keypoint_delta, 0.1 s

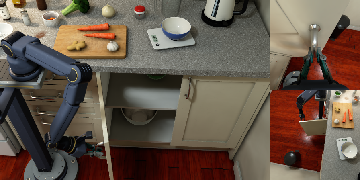R -154 1059 593, 70 69 16, 22 0 -97, 10. Camera 1278, 0 74 67, 100 0 0

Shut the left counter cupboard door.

R549502504502496498499496518
